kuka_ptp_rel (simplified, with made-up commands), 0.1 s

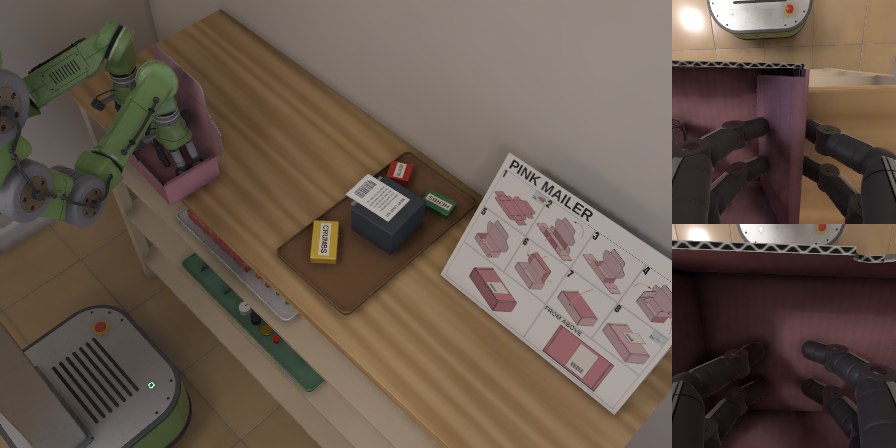R joints -23 -6 29 78 136 125 69, 440 -43 878, 1 0 -100, 1 100 0, 30, tips 18 -23 146, 18 23 147, -18 23 146, -18 -23 147. L joints -16 -6 23 90 129 137 51, 434 93 901, 0 0 -100, 7 100 0, 23, tips 18 19 145, 18 -20 145, -18 -19 145, -18 19 145. Torso joints 827. Base. Camera -74 -1092 2110, 42 43 -80, 71 -70 0

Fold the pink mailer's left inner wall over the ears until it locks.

R: GRIP(37.5)
L: SET_ring({ring_x 0.0, ring_y -1.0, ring_z 0.0})
